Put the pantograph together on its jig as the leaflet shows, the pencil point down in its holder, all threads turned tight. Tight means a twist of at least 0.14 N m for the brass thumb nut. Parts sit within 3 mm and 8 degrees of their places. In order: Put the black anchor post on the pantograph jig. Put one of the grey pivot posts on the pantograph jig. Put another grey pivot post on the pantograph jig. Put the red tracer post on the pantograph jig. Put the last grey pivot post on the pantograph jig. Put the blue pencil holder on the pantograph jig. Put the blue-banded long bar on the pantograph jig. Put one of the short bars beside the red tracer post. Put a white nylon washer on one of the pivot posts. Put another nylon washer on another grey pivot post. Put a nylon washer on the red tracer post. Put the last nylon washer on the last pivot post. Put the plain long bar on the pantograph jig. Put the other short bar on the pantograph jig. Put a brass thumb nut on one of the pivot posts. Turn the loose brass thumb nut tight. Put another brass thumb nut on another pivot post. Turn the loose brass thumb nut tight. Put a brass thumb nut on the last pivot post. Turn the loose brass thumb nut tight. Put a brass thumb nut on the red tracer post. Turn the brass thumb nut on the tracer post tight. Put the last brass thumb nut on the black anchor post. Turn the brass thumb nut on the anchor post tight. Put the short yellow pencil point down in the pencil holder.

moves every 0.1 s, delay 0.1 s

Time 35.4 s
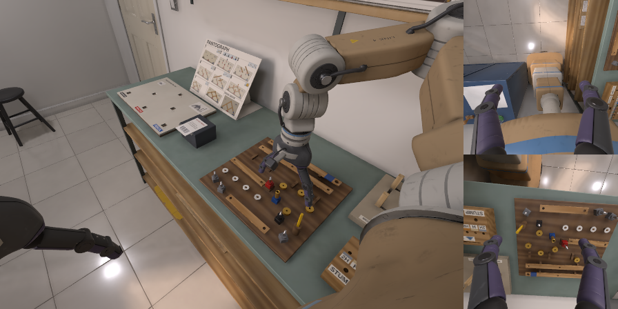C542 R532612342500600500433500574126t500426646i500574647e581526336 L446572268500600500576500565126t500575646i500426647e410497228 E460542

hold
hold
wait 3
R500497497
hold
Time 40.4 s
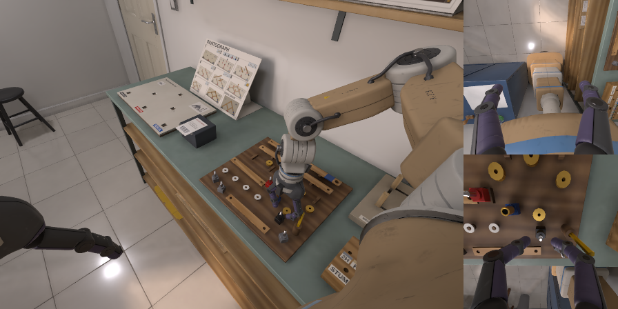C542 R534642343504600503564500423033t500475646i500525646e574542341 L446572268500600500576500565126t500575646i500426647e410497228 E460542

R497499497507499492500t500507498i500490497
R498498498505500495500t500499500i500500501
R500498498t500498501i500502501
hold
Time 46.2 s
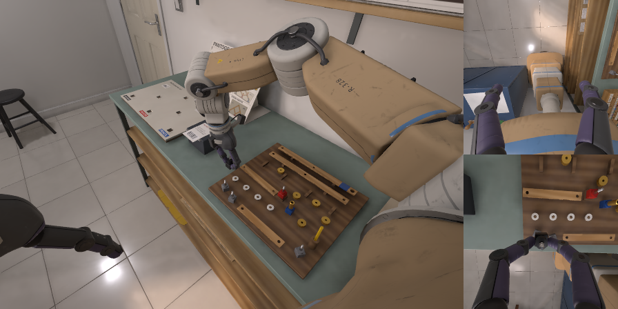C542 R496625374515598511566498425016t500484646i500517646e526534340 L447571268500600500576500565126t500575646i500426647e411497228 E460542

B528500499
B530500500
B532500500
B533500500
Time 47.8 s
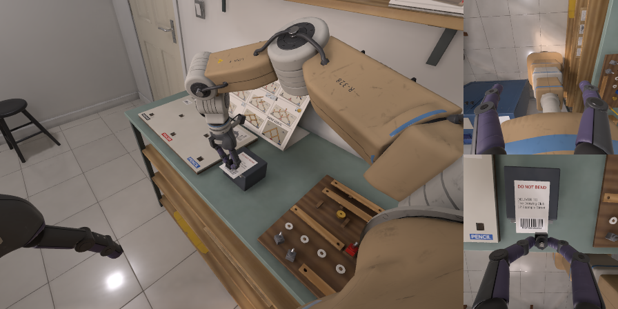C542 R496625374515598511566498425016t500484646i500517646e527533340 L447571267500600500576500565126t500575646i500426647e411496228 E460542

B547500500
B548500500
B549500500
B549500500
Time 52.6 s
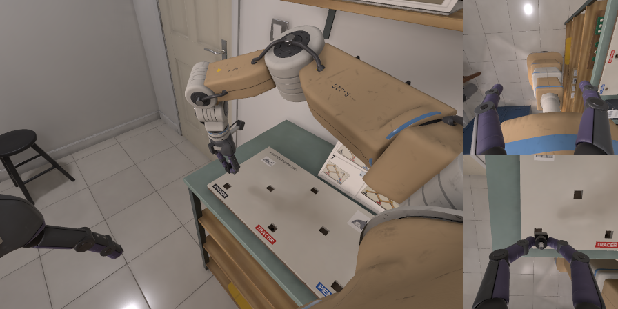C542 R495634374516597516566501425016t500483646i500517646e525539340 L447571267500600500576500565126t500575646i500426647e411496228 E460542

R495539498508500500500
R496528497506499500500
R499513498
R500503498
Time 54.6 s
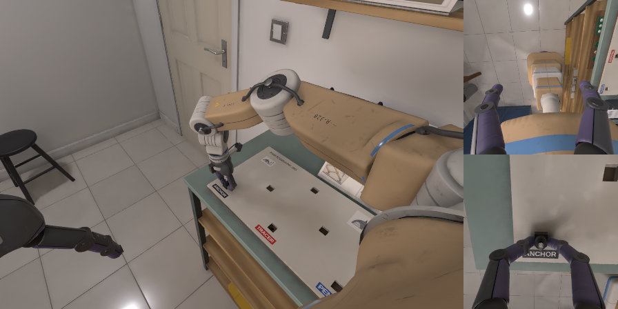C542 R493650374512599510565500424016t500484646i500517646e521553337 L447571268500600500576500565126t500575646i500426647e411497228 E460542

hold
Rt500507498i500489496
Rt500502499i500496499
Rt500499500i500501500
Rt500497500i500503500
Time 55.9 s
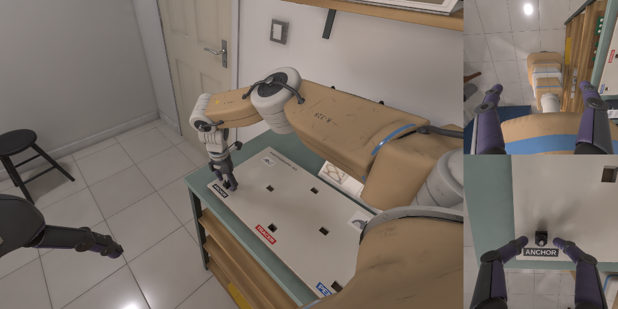C542 R493647374511599510565500424039t500471646i500528646e523550338 L447571267500600500576500565126t500575646i500426647e411496228 E460542

R503447495499499500500t500503500i500498500
R512448482498496501500t500502500i500497500
R521457467496492502500t500498501i500505502e543464510
R531474455495488503500i500503501e549472507
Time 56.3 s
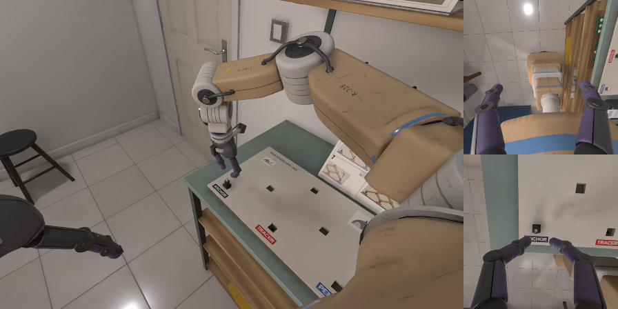C542 R497627368508599509570501429029t500476646i500522646e537534343 L447571267500600500576500565126t500575646i500426647e411496228 E460542

R537490447494486503500
R538497444494485503500t500499500
R535499447494486504500
R528499457495489503500
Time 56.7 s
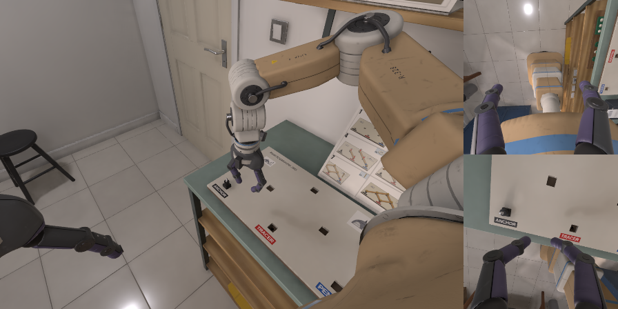C542 R512625347502600504583501444033t500475646i500525647e558531344 L447571268500600500576500565126t500575646i500426647e410497228 E460542

R518499471496492502500
R509499484
R503499493
hold
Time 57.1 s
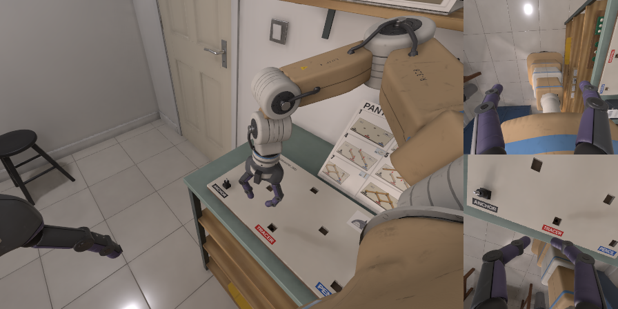C542 R517625339500600501587501450033t500475646i500525647e565532343 L446571268500600500576500565126t500575646i500426647e410497228 E460542

hold
hold
B497500500
B491500500
B485500500
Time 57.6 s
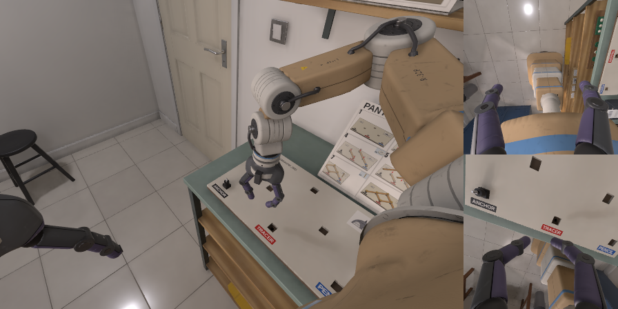C542 R517625339500600500587500450033t500474646i500525647e566532342 L447571267500600500576500565126t500575646i500426647e411496227 E460542

B478500500
B471500500
B465500501
B460500501
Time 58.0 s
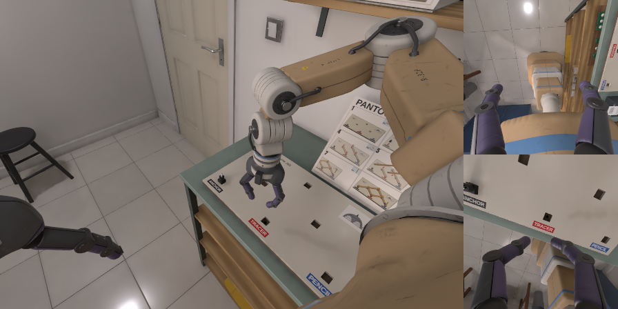C542 R517625339500600500587500450033t500474646i500525647e567532341 L447571267500600500576500565126t500575646i500426647e412496226 E460542

B453500500
B448500500
B444500500
B440500500
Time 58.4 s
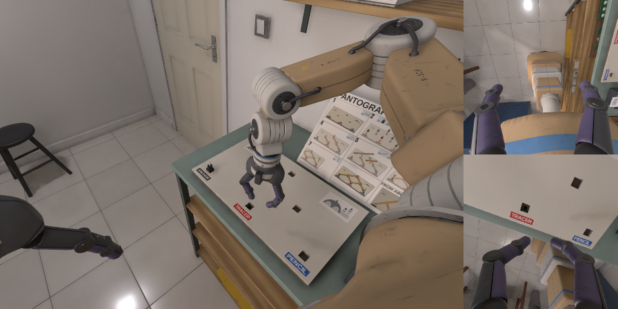C542 R517625339500600500587500450033t500474646i500525647e567532341 L447571267500600500576500565126t500575646i500426647e413496225 E460542

B435500501
B432500501
B429500500
B426500500
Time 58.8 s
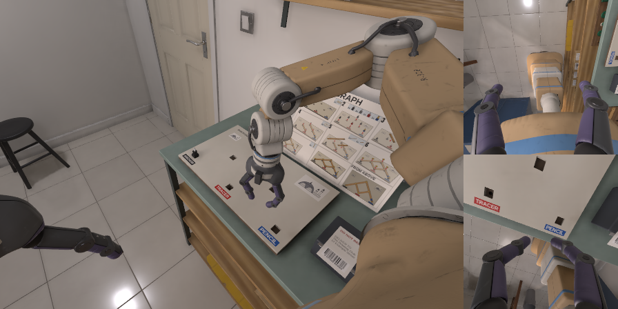C542 R517625339500600500587500450033t500474646i500525647e567532340 L447571267500600500576500565126t500575646i500426647e413496225 E460542

B424500501
B423500501
B425500500
B424501500
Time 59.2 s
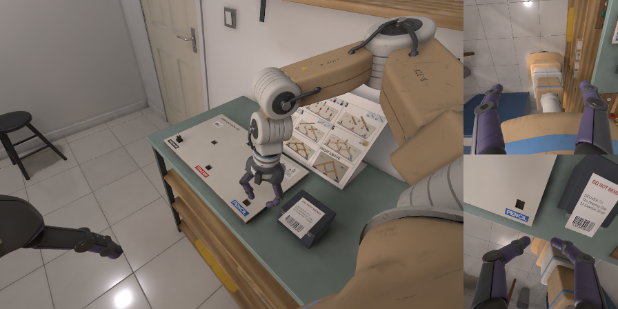C542 R517625339500600500587500450033t500474646i500525647e567533341 L447571268500600500576500565126t500575646i500426647e413497225 E460542

B424501500
B427500501
B428500501
B431500500
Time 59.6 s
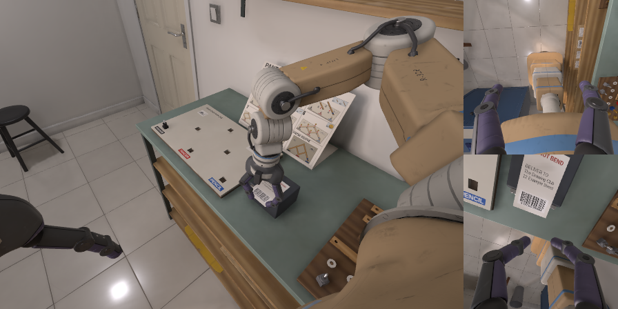C542 R517625339500600500587500450033t500474646i500525647e567533340 L447571268500600500576500565126t500575646i500426647e413497225 E460542

B434500500
B435500501
B440500501
B446500500
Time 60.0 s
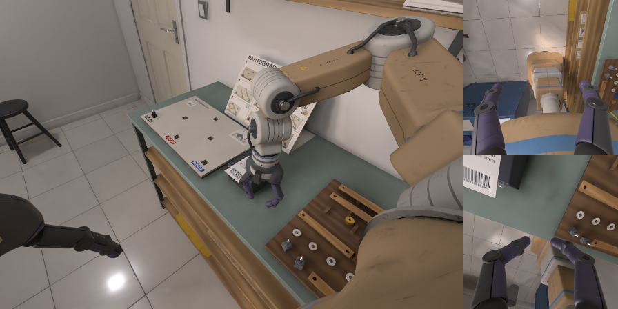C542 R517625339500600500587500450033t500474646i500525647e566533341 L446571268500600500576500565126t500575646i500426647e412497226 E460542

B449500500
B455500500
B462500500
B468500500
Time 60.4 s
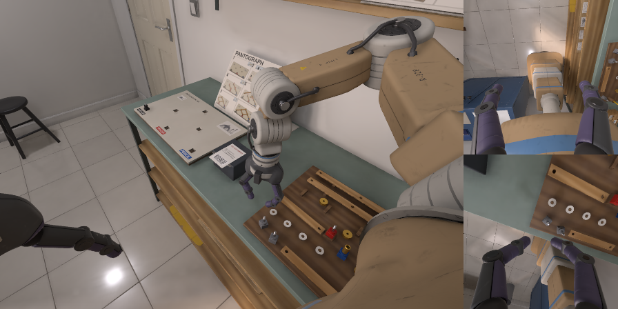C542 R517625340500600500587500450033t500474646i500525647e565533343 L446571268500600500576500565126t500575646i500426647e411497227 E460542

B473500500
B480500500
B486500500
B492500500
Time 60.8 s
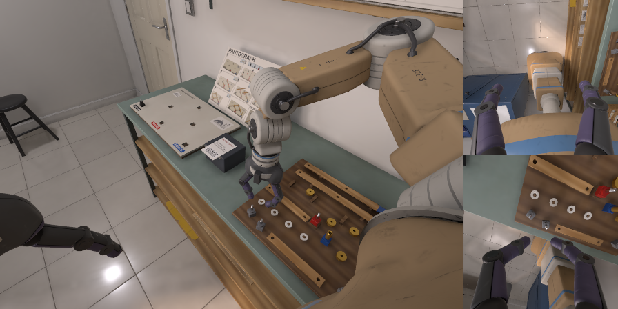C542 R517625340500600500587500450033t500474646i500525647e564533343 L446571268500600500576500565126t500575646i500426647e410497228 E460542

hold
hold
hold
hold
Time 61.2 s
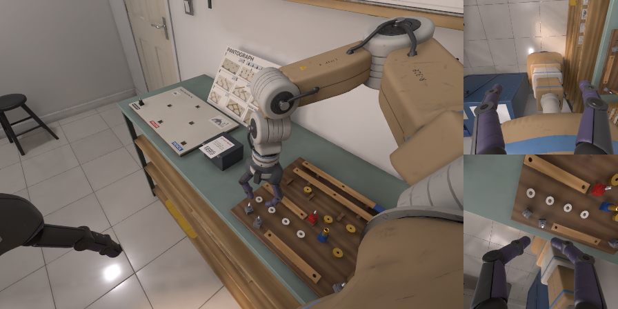C542 R517625339500600500587500450033t500474646i500525647e565532343 L446572268500600500576500565126t500575646i500426647e410497228 E460542

R501499497
R501507498
R501516498
R502527498
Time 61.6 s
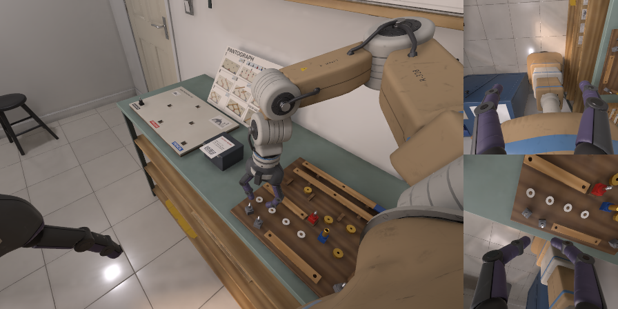C542 R517627339500600500587500450033t500474646i500525647e564535344 L447571268500600500576500565126t500575646i500426647e410497228 E460542

R503533498
R503529498
R502520498
R501510498
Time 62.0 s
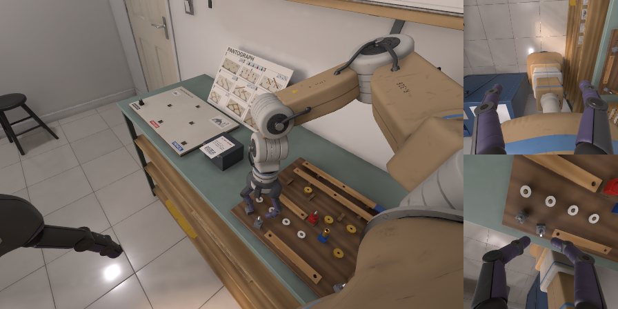C542 R518640339500600500587500450033t500474646i500525647e562541344 L447571268500600500576500565126t500575646i500426647e410497228 E460542

hold
hold
hold
R500506499
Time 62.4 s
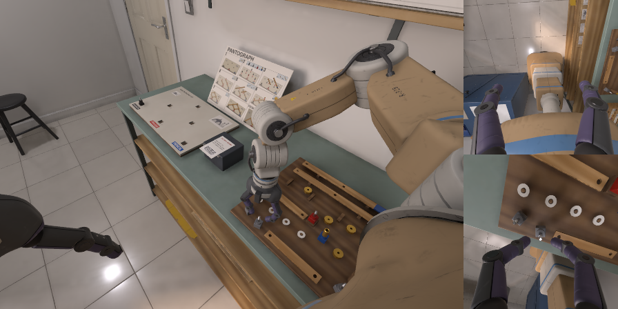C542 R518642339500600500587500450033t500474646i500525647e562542344 L447571268500600500576500565126t500575646i500426647e410497228 E460542

R500514499
R500517499
R500516498
R500513498
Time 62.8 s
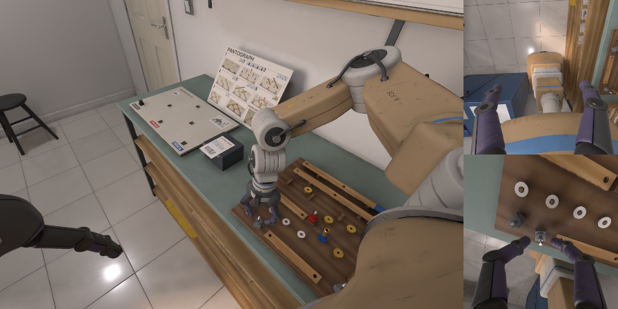C542 R518648339500600500587500450033t500474646i500525647e561546344 L447571268500600500576500565126t500575646i500426647e410497228 E460542

R500510499
hold
hold
hold
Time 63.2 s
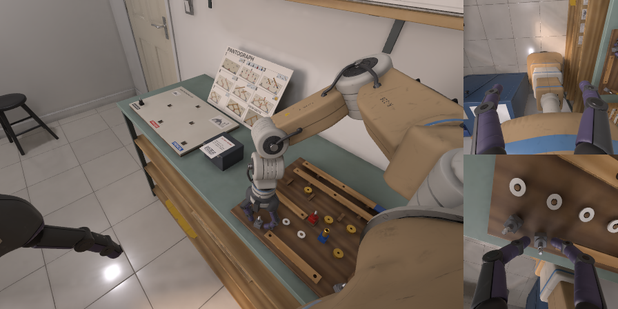C542 R518652339500600500587500450033t500474646i500525647e560548344 L447571268500600500576500565126t500575646i500426647e410497228 E460542

Rt500505500i500495500
hold
Rt500505500i500495500
Rt500505500i500495500
Rt500505500i500495500
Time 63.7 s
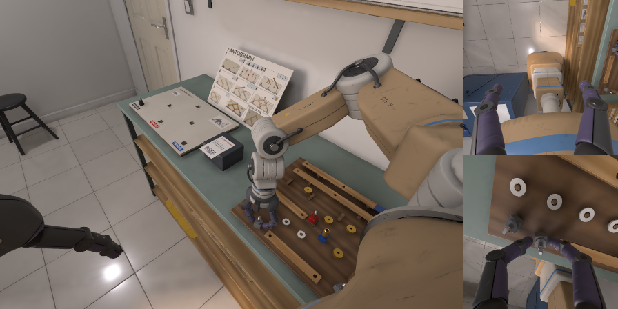C542 R518652339500600500587500450023t500480646i500520647e560548344 L447571268500600500576500565126t500575646i500426647e410497228 E460542

Rt500505500i500495500
Rt500501499i500497499
Rt500505498i500492497
Rt500508496i500486494
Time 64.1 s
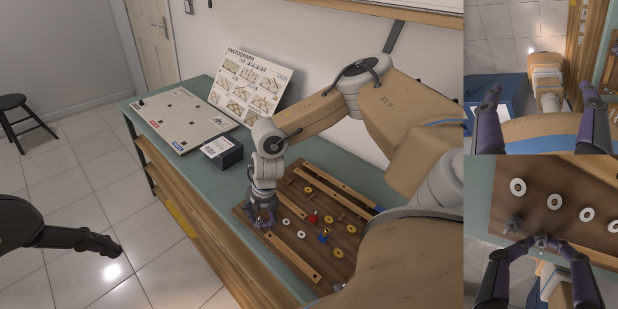C542 R518651339500600500587500450019t500482646i500518647e560548344 L447571268500600500576500565126t500575646i500426647e410497228 E460542

Rt500510496i500486494
Ri500486495
hold
hold
R500488498
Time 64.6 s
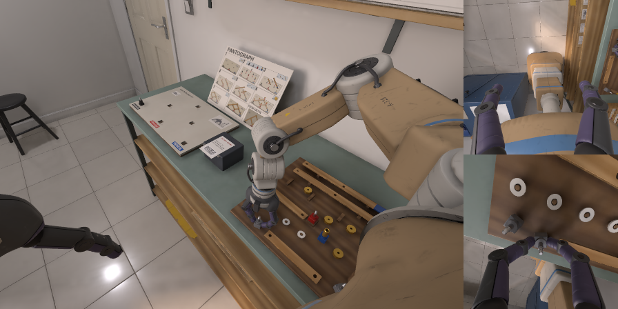C542 R518652339500600500587500450017t500483645i500517646e560548344 L447571268500600500576500565126t500575646i500426647e410497228 E460542

R500475498e504484501
R500457499
R501445503500501500500
R503445521500505500500
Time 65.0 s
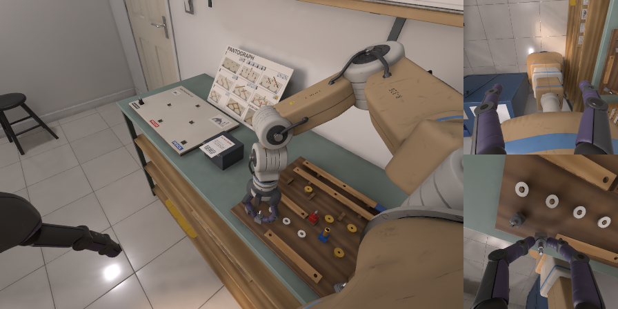C542 R518638339499600501587501450017t500483645i500517646e565538343 L447570267500600500576500565126t500575646i500426647e411496227 E460542

R506456540500509499500
R507474556500512499500
R508488566500514499500e491493502
R509497568500514500500
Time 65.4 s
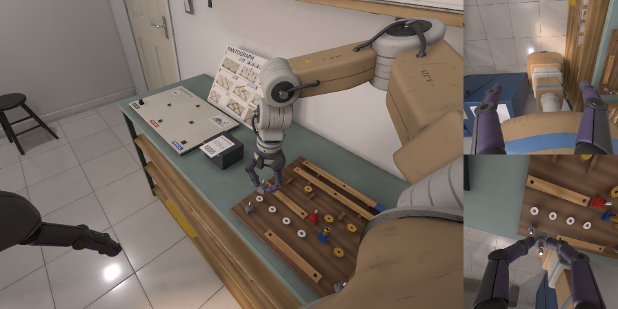C542 R520623358499600500579501439017t500483645i500517646e566532343 L447570268500600500576500565126t500575646i500426647e411496228 E460542

R508498563501513500500
R507498549502511499500
R505498534502508499500
R503498517
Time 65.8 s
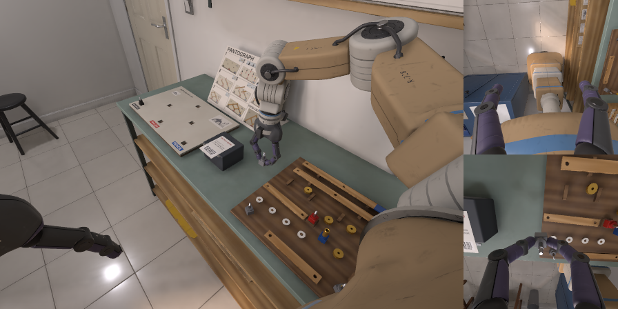C542 R523624381500600500567500426017t500483645i500517646e557534344 L447571267500600500576500565126t500575646i500426647e410496227 E460542

R501499505
hold
hold
hold
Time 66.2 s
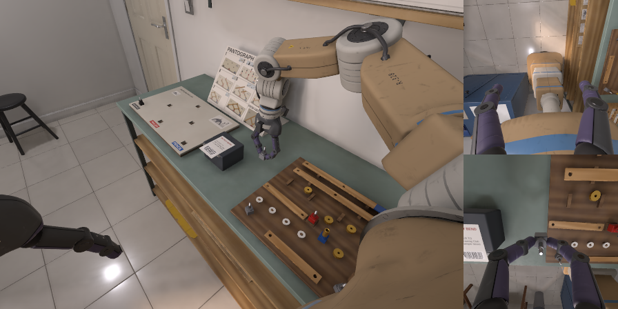C542 R524624385500600500566500425017t500483645i500517646e555534344 L447571267500600500576500565126t500575646i500426647e410496227 E460542

B501500500
B504500500
B507500500
B510500500
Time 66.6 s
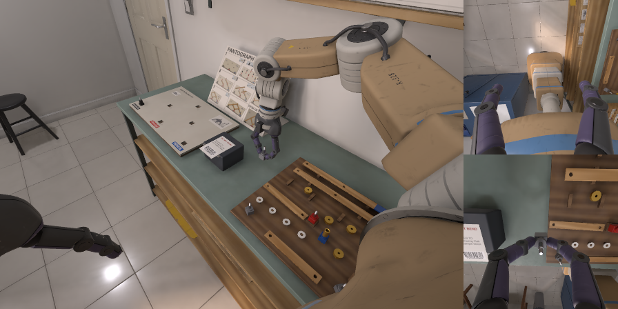C542 R524624385500600501566501425017t500483645i500517646e555534345 L446571268500600500576500565126t500575646i500426647e410496228 E460542

B513500500
B516500500
B519500500
B521500500
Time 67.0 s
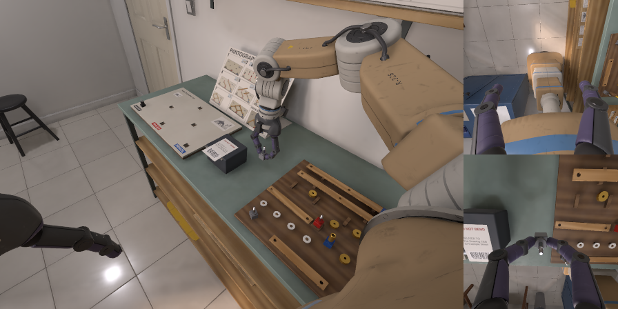C542 R524624385500600501566501425017t500483645i500517646e554534345 L446571268500600500576500565126t500575646i500426647e410496228 E460542

B525500500
B528500500
B530500500
B532500500
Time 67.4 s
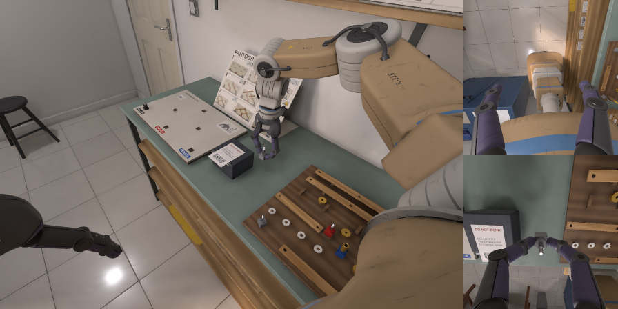C542 R524624385500600501566501425017t500483645i500517646e554534346 L446571268500600500576500565126t500575646i500426647e409496229 E460542

B534500500
B537500500
B538500500
B540500501
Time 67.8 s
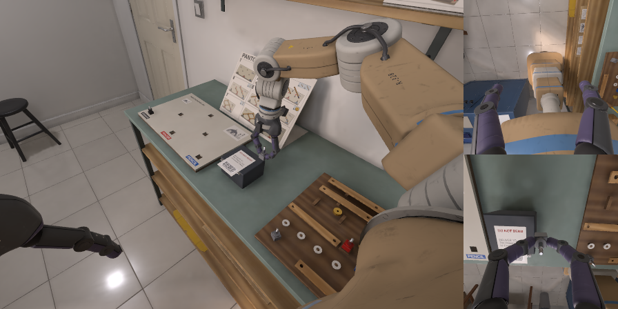C542 R524624385500600501566501425017t500483645i500517646e554534346 L446571268500600500576500565126t500575646i500426647e409496229 E460542

B542500501
B544500500
B546500500
B546500500
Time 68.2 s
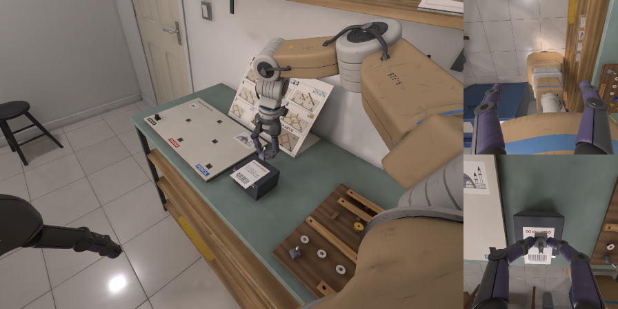C542 R524624385500600501566501425017t500483645i500517646e553534346 L446571268500600500576500565126t500575646i500426647e409496230 E460542

B546500500
B548500500
B548501500
B549501500
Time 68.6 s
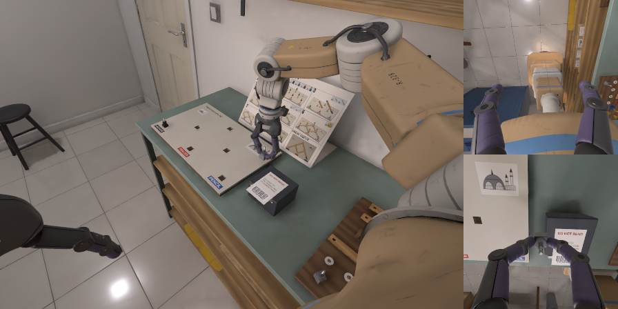C542 R524624385500600501566501425017t500483645i500517646e553534347 L447571267500600500576500565126t500575646i500426647e408496230 E460542

B548500500
B549500501
B549500501
B548500500
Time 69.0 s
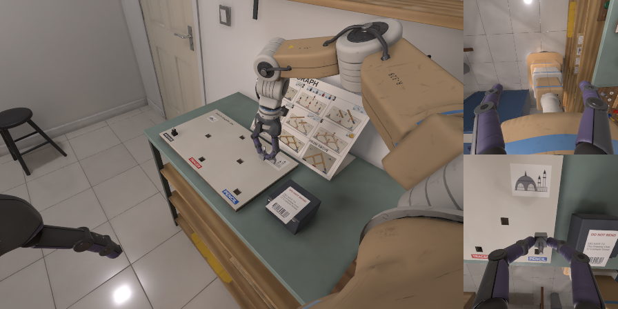C542 R524624385500600501566501425017t500483645i500517646e554534346 L447571267500600500576500565126t500575646i500426647e409496229 E460542

B549500500
B547500500
B546500500
B546500500
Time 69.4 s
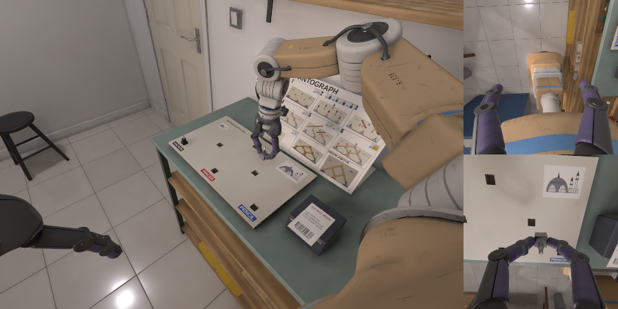C542 R524624385500600501566501425017t500483645i500517646e554534346 L447571267500600500576500565126t500575646i500426647e409496229 E460542

B544500500
B543500500
R500498498 B541500500
B539500500
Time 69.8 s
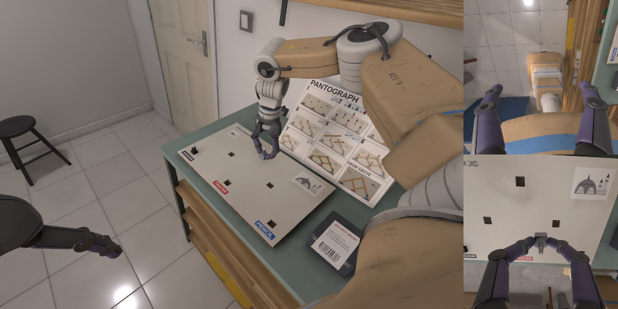C542 R524624384500600501566501425017t500483645i500517646e554534346 L447571267500600500576500565126t500575646i500426647e409496229 E460542

B537500500
B536500500
B534500500
B531500501
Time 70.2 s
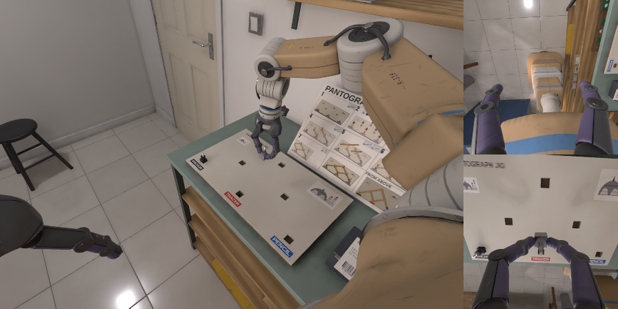C542 R524624385500600501566501425017t500483645i500517646e554534346 L447571267500600500576500565126t500575646i500426647e409496229 E460542

B528500501
B526500500
B523500500
B521500500
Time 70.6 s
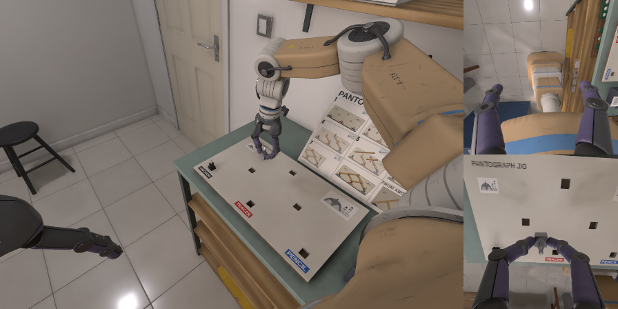C542 R524624384500600501566501425017t500483645i500517646e555534345 L447571267500600500576500565126t500575646i500426647e410496228 E460542

B518500500
B514500500
B511500500
B509500500
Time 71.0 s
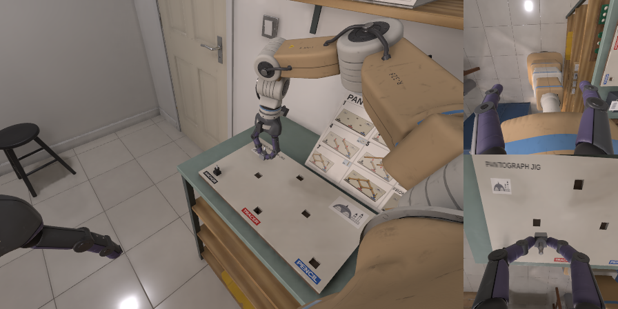C542 R524624384500600501566501425017t500483645i500517646e556534344 L447571267500600500576500565126t500575646i500426647e410496227 E460542

B506500500
hold
hold
hold
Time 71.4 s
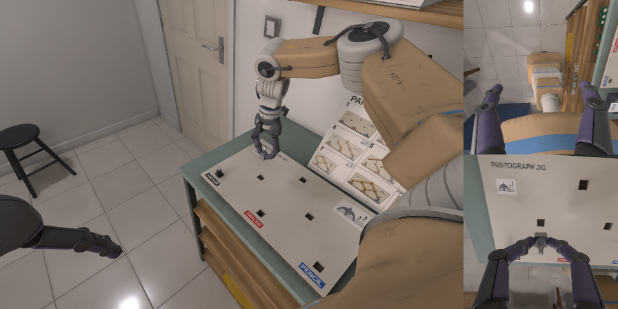C542 R524624384500600501566501425017t500483645i500517646e556534344 L447571267500600500576500565126t500575646i500426647e411496227 E460542

R500509498502500500500
R500521498504500499500
R500535498506501499500
R500542498508501499500
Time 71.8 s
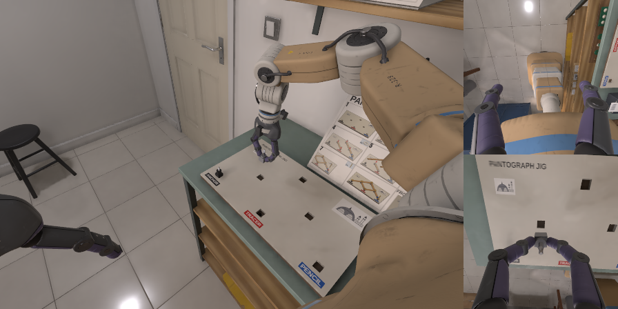C542 R524630385501600504566503425017t500483645i500517646e556539345 L447571267500600500576500565126t500575646i500426647e410496228 E460542

R501538497507501499500
R501527497506501500500
R500513498
hold
